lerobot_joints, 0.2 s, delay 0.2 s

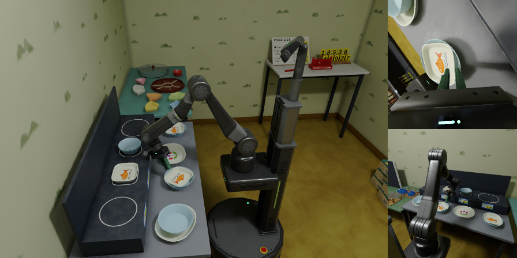R joints -6 44 80 19 79 -57, 500 53 80, -39 28 -88, 72 -50 -48, 13. Torso joints 410. Base. Camera 439 1198 1055, -7 -84 -54, -100 8 -1
{"j1.pos": -5.6, "j2.pos": 43.7, "j3.pos": 80.0, "j4.pos": 18.9, "j5.pos": 79.0, "j6.pos": -56.7, "grip.pos": 12, "t1.pos": 410.3, "forward.pos": 0.0, "left.pos": 0.0, "turn_left.pos": 0.0}

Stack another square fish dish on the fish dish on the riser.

{"j1.pos": -5.7, "j2.pos": 43.9, "j3.pos": 80.8, "j4.pos": 19.0, "j5.pos": 78.1, "j6.pos": -56.9, "grip.pos": 12, "t1.pos": 410.3, "forward.pos": 0.0, "left.pos": -0.2, "turn_left.pos": 0.0}
